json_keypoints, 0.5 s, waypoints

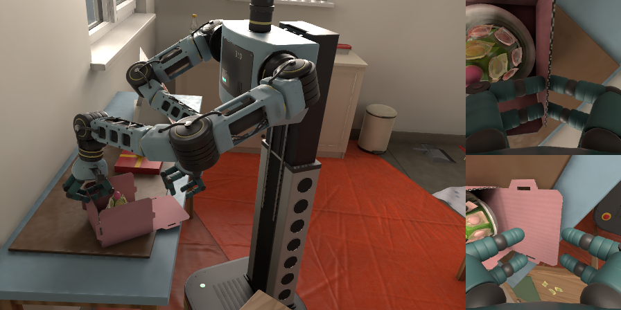R 291 13 829, 45 7 -89, -88 -12 -46, 39, tips 19 -28 112, 19 27 111, -19 28 112, -19 -28 112. L 541 33 875, 15 3 -99, 97 16 15, 0, tips 19 9 106, 19 -4 104, -19 -5 104, -19 7 106. Base. Camera 578 952 1510, -39 -79 -48, -91 41 7
{"right": {"points": [237.2, 5.4, 935.7, 317.2, 17.0, 842.3, 265.4, 9.7, 815.5], "thumb": [18.6, -27.8, 112.0], "index": [18.6, 27.2, 111.5], "middle": [-18.6, 27.5, 111.8], "ring": [-18.6, -27.6, 111.9]}, "left": {"points": [522.9, 29.9, 993.8, 550.5, 34.5, 876.7, 531.0, 31.3, 873.7], "thumb": [18.6, 9.0, 106.4], "index": [18.6, -4.4, 104.3], "middle": [-18.6, -5.1, 104.2], "ring": [-18.6, 7.5, 105.5]}, "base": [0.0, 0.0, 0.000]}

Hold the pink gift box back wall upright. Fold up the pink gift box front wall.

{"right": {"points": [235.2, 6.1, 903.2, 319.6, 18.1, 813.7, 268.4, 10.5, 784.2], "thumb": [18.6, -27.3, 112.5], "index": [18.6, 28.2, 112.4], "middle": [-18.6, 27.8, 112.0], "ring": [-18.6, -27.7, 112.6]}, "left": {"points": [522.9, 30.8, 993.7, 551.0, 34.2, 876.7, 531.5, 30.9, 873.6], "thumb": [18.6, 6.4, 105.0], "index": [18.6, 1.0, 100.4], "middle": [-18.6, 0.3, 100.9], "ring": [-18.6, -2.1, 96.7]}, "base": [0.0, 0.1, 0.000]}
